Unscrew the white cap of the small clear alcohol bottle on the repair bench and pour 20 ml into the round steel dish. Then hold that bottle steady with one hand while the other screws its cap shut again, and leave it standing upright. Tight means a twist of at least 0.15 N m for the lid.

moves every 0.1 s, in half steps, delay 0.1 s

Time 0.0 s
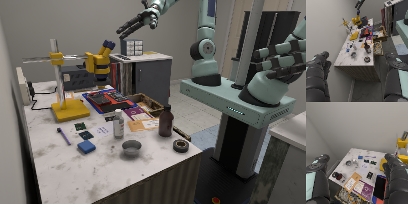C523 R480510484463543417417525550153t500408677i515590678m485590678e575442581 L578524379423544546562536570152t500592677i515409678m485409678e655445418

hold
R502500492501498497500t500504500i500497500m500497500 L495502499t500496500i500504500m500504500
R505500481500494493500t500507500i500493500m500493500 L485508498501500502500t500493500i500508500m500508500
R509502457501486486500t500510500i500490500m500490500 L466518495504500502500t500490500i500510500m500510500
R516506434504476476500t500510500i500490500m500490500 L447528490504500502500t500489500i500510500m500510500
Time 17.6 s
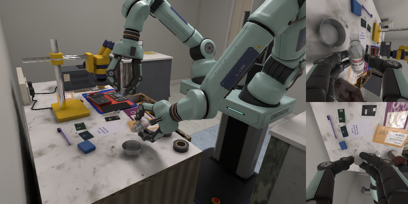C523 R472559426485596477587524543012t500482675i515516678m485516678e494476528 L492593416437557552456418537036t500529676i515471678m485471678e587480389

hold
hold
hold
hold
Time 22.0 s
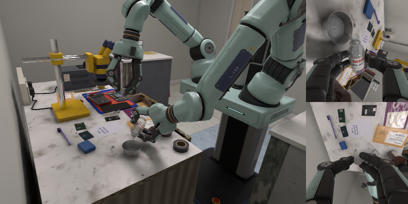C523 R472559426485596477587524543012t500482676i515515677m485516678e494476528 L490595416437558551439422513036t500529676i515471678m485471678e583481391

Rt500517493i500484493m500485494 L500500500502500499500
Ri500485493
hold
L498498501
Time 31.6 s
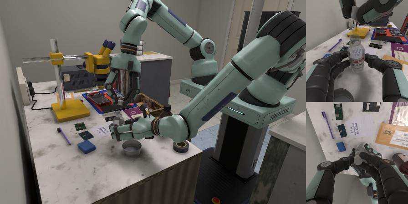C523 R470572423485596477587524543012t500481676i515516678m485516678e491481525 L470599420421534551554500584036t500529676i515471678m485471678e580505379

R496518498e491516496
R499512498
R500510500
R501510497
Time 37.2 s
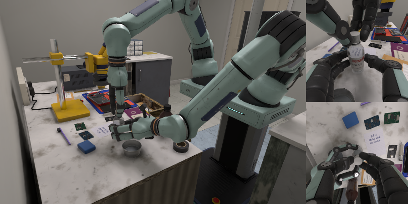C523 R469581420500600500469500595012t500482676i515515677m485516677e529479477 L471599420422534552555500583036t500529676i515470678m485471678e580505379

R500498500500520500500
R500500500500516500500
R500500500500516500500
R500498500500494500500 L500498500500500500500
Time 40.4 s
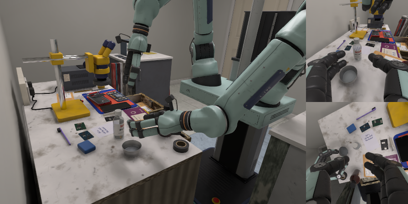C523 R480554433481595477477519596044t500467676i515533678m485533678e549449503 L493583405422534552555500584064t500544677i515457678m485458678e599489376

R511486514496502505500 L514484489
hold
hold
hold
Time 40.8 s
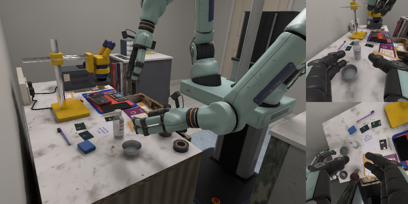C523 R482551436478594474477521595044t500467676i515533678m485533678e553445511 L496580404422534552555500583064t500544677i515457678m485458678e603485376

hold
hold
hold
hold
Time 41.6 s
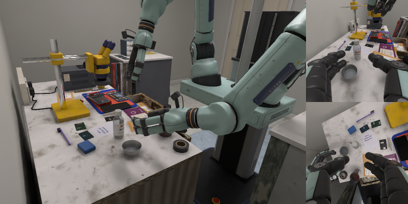C523 R482551436478594474477521595044t500467676i515533678m485533678e553445510 L496580404422534552555500583064t500544677i515457678m485458678e603485376

hold
hold
hold
hold
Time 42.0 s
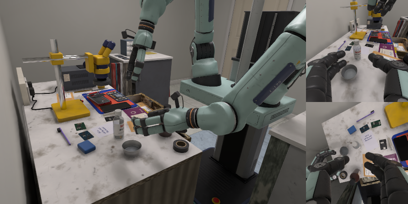C523 R482551436478594474477521595044t500467676i515533678m485533678e553445510 L496580404422534552555500583064t500544677i515457678m485458678e603485376

done
